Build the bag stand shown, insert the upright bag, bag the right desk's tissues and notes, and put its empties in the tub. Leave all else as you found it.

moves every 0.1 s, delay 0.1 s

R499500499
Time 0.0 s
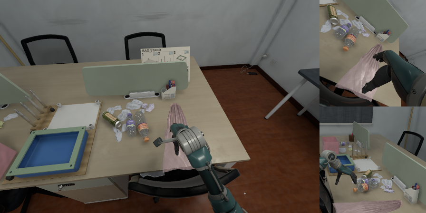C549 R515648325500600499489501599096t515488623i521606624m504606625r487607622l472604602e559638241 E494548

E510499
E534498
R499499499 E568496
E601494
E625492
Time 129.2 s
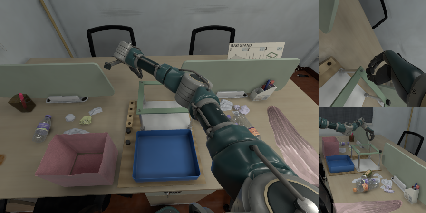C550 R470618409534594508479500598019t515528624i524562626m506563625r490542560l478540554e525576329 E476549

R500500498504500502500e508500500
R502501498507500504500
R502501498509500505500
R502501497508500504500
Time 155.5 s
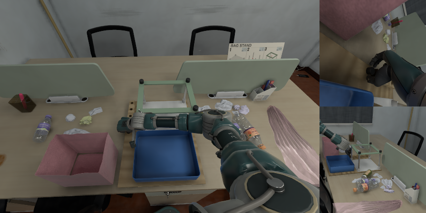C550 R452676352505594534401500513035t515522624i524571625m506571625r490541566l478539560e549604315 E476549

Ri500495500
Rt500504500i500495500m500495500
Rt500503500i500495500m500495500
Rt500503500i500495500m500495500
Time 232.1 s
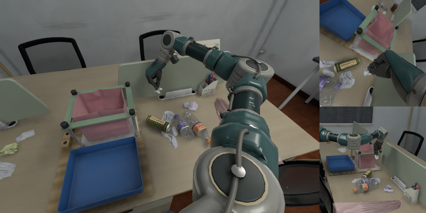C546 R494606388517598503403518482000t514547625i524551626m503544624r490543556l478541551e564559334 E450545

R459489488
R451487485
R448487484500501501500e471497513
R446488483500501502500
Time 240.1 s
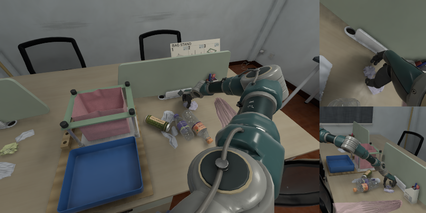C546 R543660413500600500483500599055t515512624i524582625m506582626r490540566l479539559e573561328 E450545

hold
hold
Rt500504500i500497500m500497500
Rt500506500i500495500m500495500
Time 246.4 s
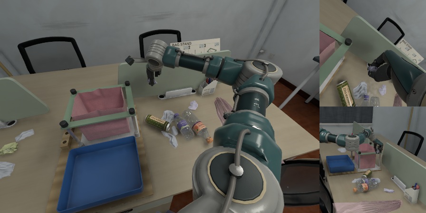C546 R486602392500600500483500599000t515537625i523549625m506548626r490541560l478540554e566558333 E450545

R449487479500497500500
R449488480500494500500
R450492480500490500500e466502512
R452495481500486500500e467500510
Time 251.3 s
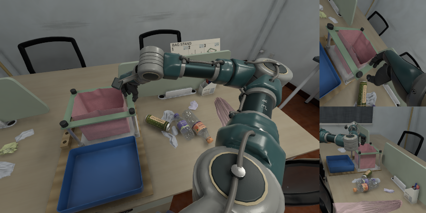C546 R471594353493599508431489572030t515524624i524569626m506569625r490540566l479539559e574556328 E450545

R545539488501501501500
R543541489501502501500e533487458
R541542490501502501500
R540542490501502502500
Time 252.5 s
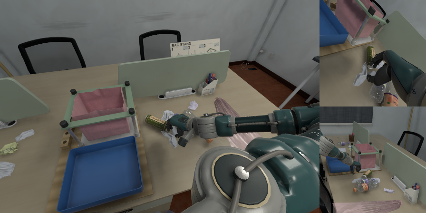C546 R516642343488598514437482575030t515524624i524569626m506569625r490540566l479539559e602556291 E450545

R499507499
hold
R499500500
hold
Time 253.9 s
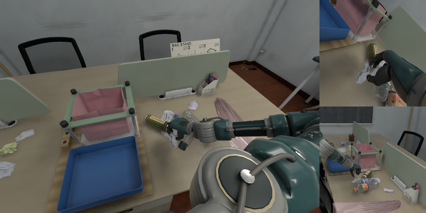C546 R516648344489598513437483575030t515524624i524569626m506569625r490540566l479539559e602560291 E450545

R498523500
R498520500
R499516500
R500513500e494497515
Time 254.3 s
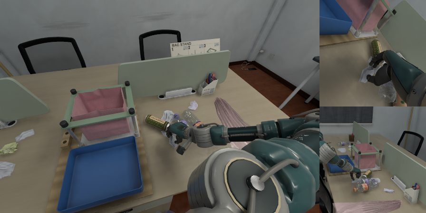C546 R516656344489598513437482576030t515524624i524569626m506569625r490540566l479539559e600567292 E450545

R500511500e489484528
R499507499e490485524
Re496496508
hold
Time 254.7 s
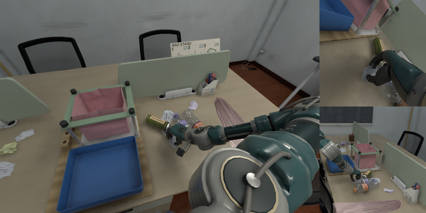C546 R516660344489598514437482576030t515524624i524569626m506569625r490540566l479539559e597563300 E450545

Rt501503500i500496500m500498500
Rt500505500i500494500m500496500
R499501499t500505500i500494500m500496500
Rt500505500i500493499m500495500
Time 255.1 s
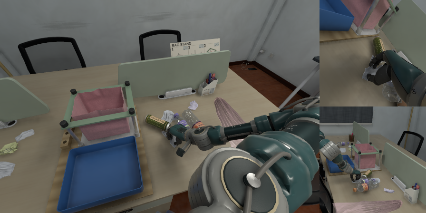C546 R516660344489598514437482576024t515528624i524565626m506567625r490540566l479539559e597564300 E450545

Rt500504500i500493499m500495500
R499500500t500504500i500494500
Rt500504500i500496500m500495500
Rt500504500i500495500m500495500
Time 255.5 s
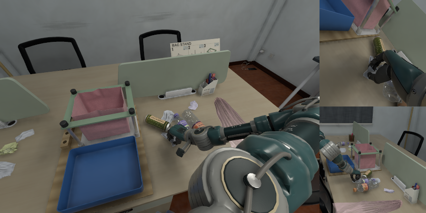C546 R516660344489598514437482576012t515533624i524558625m506562625r490540566l479539559e597564300 E450545

Rt500504500i500495500m500495500
Rt500504500i500495500m500495500
Rt500504500i499495500m500495500
Rt500505500i499495499m500495500
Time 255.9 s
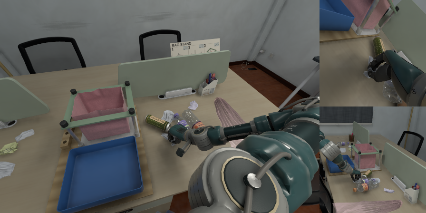C546 R516660344489598514437482576001t515537624i524552626m506555625r490540566l479539559e597564300 E450545

Rt500505500i500495499m500495500
Rt500505500i500496499m500495500
Rt500507500m500494500
Rt500506499m500497499
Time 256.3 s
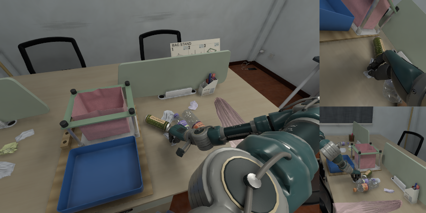C546 R516660344489598514437482576000t515539626i525549625m506551627r490540566l479539559e597564300 E450545

Rt501511496i498495498m499494497r500500499
Rt502520493i497492496m499489494r500500497l500500497
Rt502525491i496490496m499487493l501500497
Rr500500497
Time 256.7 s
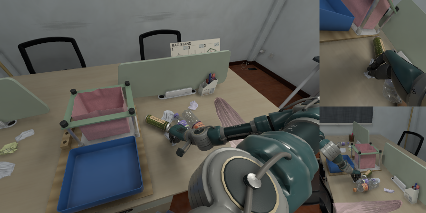C546 R516660344489598514437482576000t515539626i525547625m507550627r490540564l478539558e597564300 E450545

Rm497488494r500500497l501501498
R499501499r500500497l501501498e499498503
Rr500500497l500500498e498498504
Rr500500497l500500498
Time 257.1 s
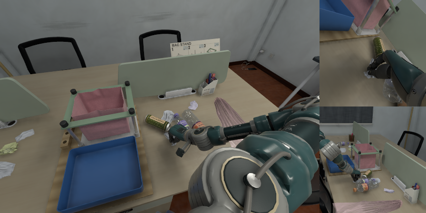C546 R516661344489598514437482576000t515539626i525548625m509551627r490540561l479540555e597564301 E450545

R500500500l500500498
R500493500r500501497l500501498
R499483500l500501498
R497470499
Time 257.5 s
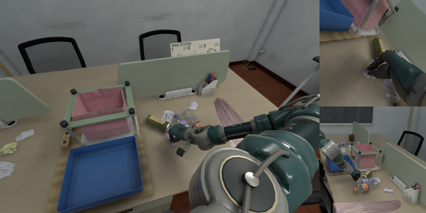C546 R516659344489598514437482576000t515539626i525548625m509551627r491540558l479540552e597563301 E450545

R495461500r499501499l500501499
R491453501
R486450503r499502499
R480450505
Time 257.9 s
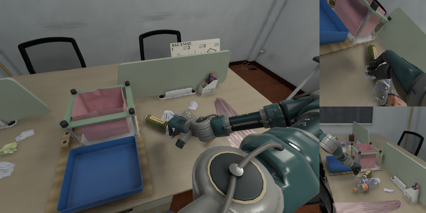C546 R513642344489598514437482576000t515539626i525548625m509551627r490541556l478542551e598553299 E450545

R476452507
R473453507
R473454507
R474457507
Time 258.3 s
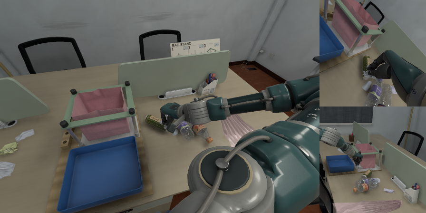C546 R504623347489599513437483576000t515539626i525548625m509551627r490543556l478542551e596542300 E450545

R477461506
R481468504e497501506
R485475503e496503506
R489482502e497503505
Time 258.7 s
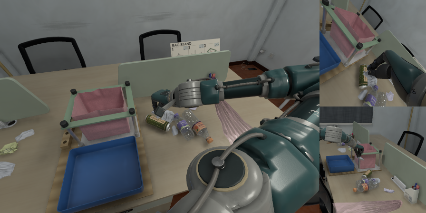C546 R496609349489599513437483576000t515539626i525548625m509551627r490543556l478542551e593539304 E450545

R493489502
R496494500
hold
hold
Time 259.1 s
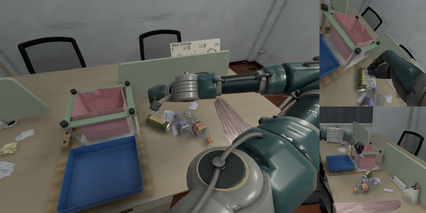C546 R493605350489598513437483576000t515539626i525548625m509551627r490543556l478542551e592540306 E450545

hold
hold
R498499500
R491497502
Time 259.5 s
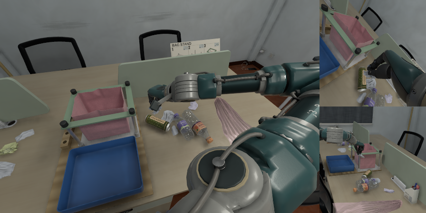C546 R493605350489598513437483576000t515539626i525548625m509551627r490543556l478542551e592540306 E450545

R481493504
R468489508
R458485512
R450483513
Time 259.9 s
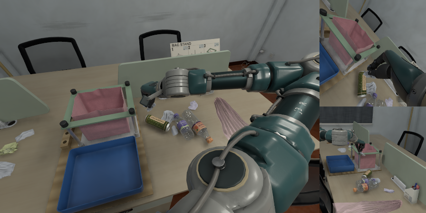C546 R482601354489598513437483576000t515539626i524548625m509551627r490543556l478542551e585548318 E450545

R447482514
R445483514500498499500
R444486515499497498500
R443490515497496497500
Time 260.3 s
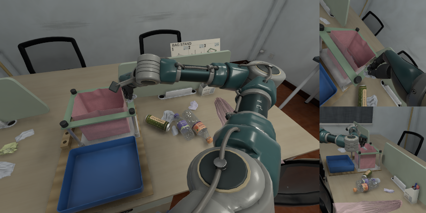C546 R463595359490599512436484575000t515539626i524548625m509551627r490543556l478542551e570559331 E450545

R443495515496495496500e436520525
R443500516496493495500
R445507515496492495500
R453519513496493495500
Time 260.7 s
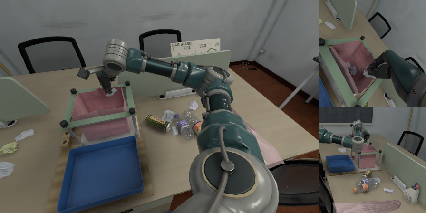C546 R440593366495600505429493570000t515539626i524548625m509551627r490543556l478542551e543568342 E450545

R463529510497495497500
R477539506498497498500
R488545503499498499500
R496544501
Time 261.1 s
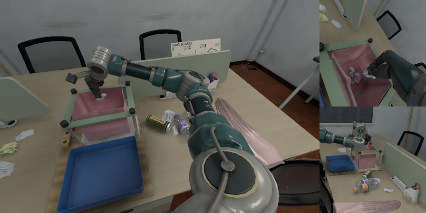C546 R427606369501600500424501565000t515539626i524548625m509551627r490543556l478542551e527574343 E450545

R499540500
R501532499
R501524499e503506498
R500512498t501516495i498497499m497495496r500500502l500499501
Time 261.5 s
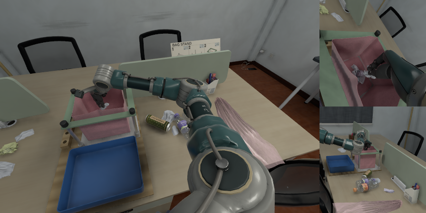C546 R426622370500600500424501565000t515539626i524548625m509551627r490543556l478542551e527580342 E450545

R500503499t500499498i501510501m499507498r500499503l500499503
Rt500488498i500517501m498516498r500498508l501497506
Rt501484499i501519500m499517499r500499505l501498507
Ri499514499
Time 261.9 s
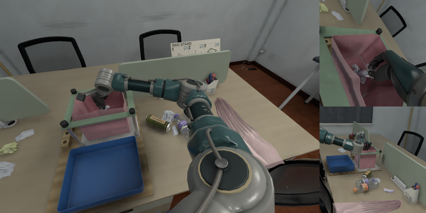C546 R426624370500600500424500565010t515535624i525559626m507561625r490541561l478539556e527580342 E450545

Rt500494500i499506499m500505500r500500502
Ri499501500r500500502
Rm500499500r500500502
Rr500500502
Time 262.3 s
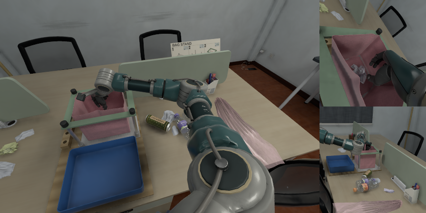C546 R426624370500600500424500565029t515525624i524569625m506569625r490541564l479539559e527580342 E450545

hold
Rr500499501
hold
hold
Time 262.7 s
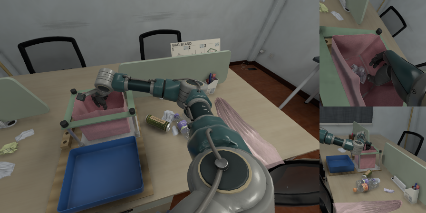C546 R426624370500600500424500565028t515525624i524568626m506568625r490540566l479539559e527580342 E450545

hold
hold
R501499498
hold
hold
R500499498
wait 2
R500490498
R500479498
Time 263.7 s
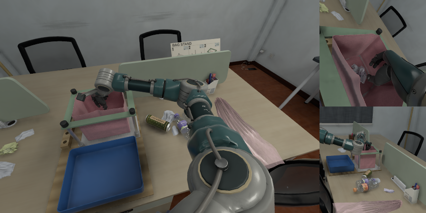C546 R426623369500600500424500565028t515525624i524568626m506568625r490540566l479539559e527580342 E450545

R500464499
R502455499
R505448498501502500500
R509449496501503500500t500498500i500503500m500503500
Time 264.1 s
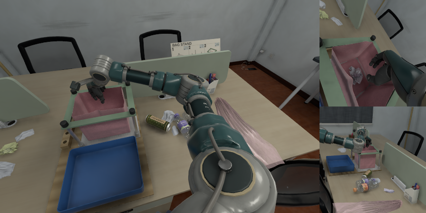C546 R427608370500600500424500565028t515525624i524568626m506568625r490540566l479539559e527576343 E450545

R515458495500506500500t500496500i500504500m500504500
R521469495500507500500e512484502
R531481499500507500500
R541490502500506500500
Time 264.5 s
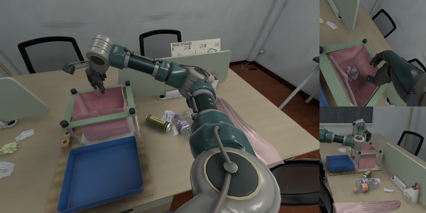C546 R433593368500600501430499571035t515522624i524572626m506572625r490540566l479539559e529570344 E450545

R551500505500506500500
R555505507500505500500
R557509509500503500500
R556511510500502500500
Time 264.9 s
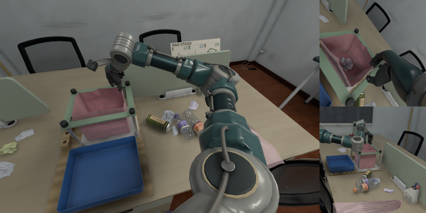C546 R454593371499600501435499576036t515521624i524572626m506572625r490540566l479539559e547567341 E450545

R555513510
R555514510500501499500
R555515511500502499500
R555515512500503500500
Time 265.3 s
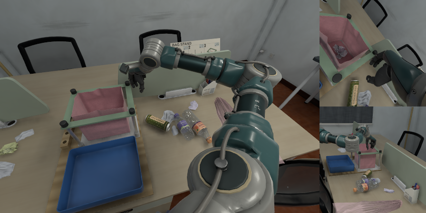C546 R479600377500600501437499578036t515521624i524572626m506572625r490540566l479539559e573557329 E450545

R554516513500504500500
R553518514500505500500
R552520515500505500500
R552521516500507500500e517484479
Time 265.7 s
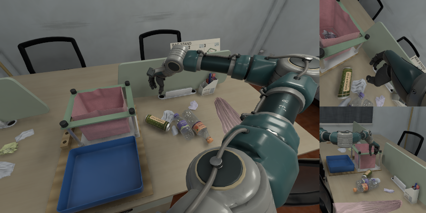C546 R498606382500600501442499581036t515521624i524572626m506572625r490540566l479539559e582549320 E450545

R551521518501508500500e513489483
R549522519501510500500e510494487
R548524521501511500500e505496493
R546526522501512501500e502498497
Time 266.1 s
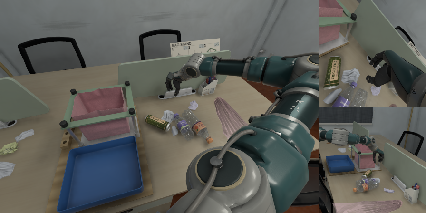C546 R518615390499600502452498588036t515521624i524572626m506572625r490540566l479539559e588544313 E450545

R545528522501514500500
R544529523501515500500
R543529524501516500500
R542529524501515500500
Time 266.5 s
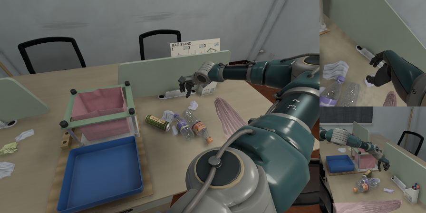C546 R537627400499600503470497595036t515521624i524572626m506572625r490540566l479539559e588544313 E450545

R538530522501514500500
R532532518501512500500
R523530513501509500500
R514527508501506500500
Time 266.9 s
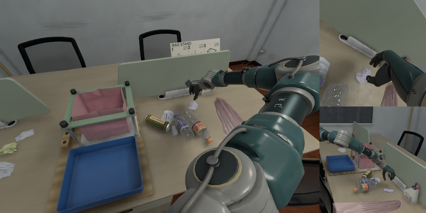C546 R552640408499600504488496599036t515521624i524572626m506572625r490540566l479539559e585548317 E450545

R506520503
R502513500
R500506498
hold
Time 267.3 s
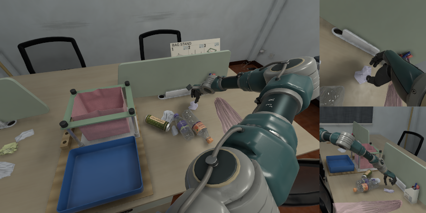C546 R555647410499600504491496600036t515521624i524572626m506572625r490540566l479539559e582551320 E450545

R499500498500500500500
hold
hold
R499499498
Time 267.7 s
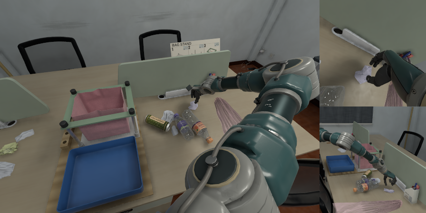C546 R554648410499600504491496600036t515521624i524572626m506572625r490540566l479539559e581552321 E450545

hold
hold
R498499497
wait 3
R500506499
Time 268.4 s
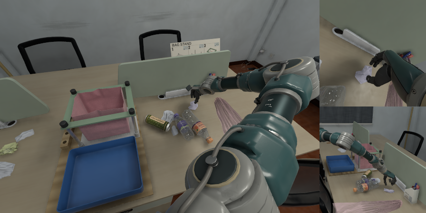C546 R554648410499600504491496600036t515521624i524572626m506572625r490540566l479539559e582552321 E450545

R499514499
R499522500
R499524500
R499522499
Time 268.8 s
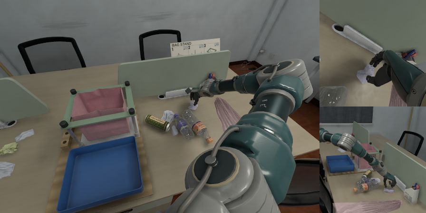C546 R554654411499600504491496600036t515521624i524572626m506572625r490540566l479539559e580554323 E450545

R500517498499501500500
R500513498
R500511498
hold
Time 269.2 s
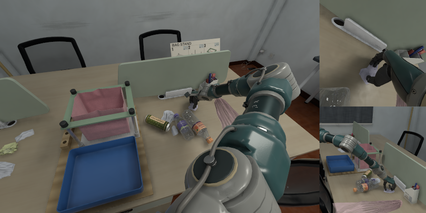C546 R554661411499600503492497600036t515521624i524572626m506572625r490540566l479539559e576558325 E450545

R499504497
hold
Rt500503500i500497500m500497500
Rt500505500i500495500m500495500
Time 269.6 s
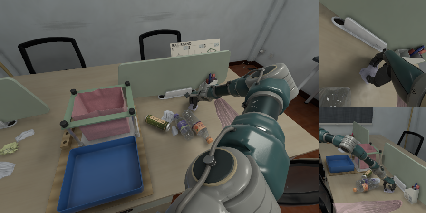C546 R554661411499600503492497600036t515522624i524572626m506573625r490540566l479539559e576559326 E450545

Ri500494500
Ri500494500m500495500
Rt500505500i500493500m500494500
Ri500493500m500494500
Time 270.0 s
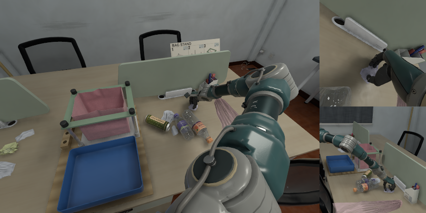C546 R554661411499600503492497600029t515523625i524566626m506568626r490540566l479539559e576559327 E450545

Rt500506500i500492499m500493499
R500504499t500507500i500492499m500493499
Ri500492499m500493499
Rt500508499m500494499
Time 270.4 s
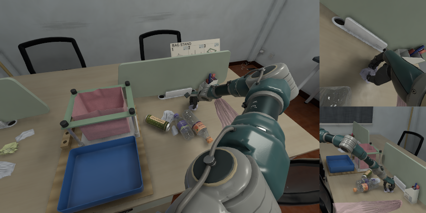C546 R554661411499600503492497600022t515524625i524560626m506562626r490540566l479539559e576559327 E450545

Rt500509499i499493500m500494500
Rt500510499i499494500m500494500
Rt500505499i499493499m500494499
R499505500501499499500i500492498m500492499
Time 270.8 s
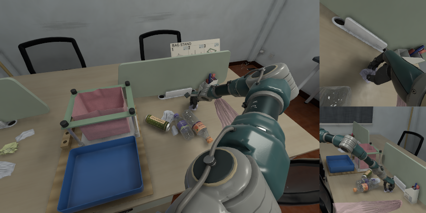C546 R554661411499600503492497600016t515525626i524554627m507557627r490540566l479539559e576559327 E450545

Rm500493499
Rm500493499
R500504499t500509498i499498499m499497498
Rt501516497i498496499m499495497r500500498l500501499
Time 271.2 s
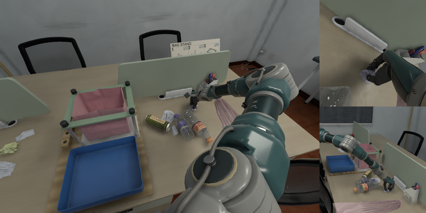C546 R554661411500600503492497600012t515524625i525549625m507552626r490540566l479539559e576559327 E450545

Rt502522494i497493497m499492495r500500497l501500497
Rt502524494i497492497m499491496
R499502500m499492496r500500497l501501497
R499494499r500500497l501500497
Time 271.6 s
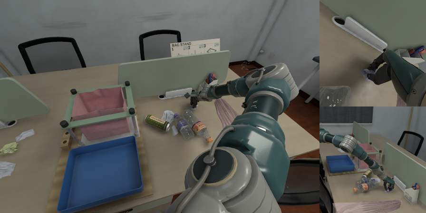C546 R554661411500600503492497600002t516531624i523546624m506549625r490540563l479539557e576559326 E450545

R498482499t501517495i498493497m499493497l500500498
R495466497t501517495m499493497r500500497l500500498
R489454494m499493497l500500498
R479450490t501517494m499492496r500501497l500501498
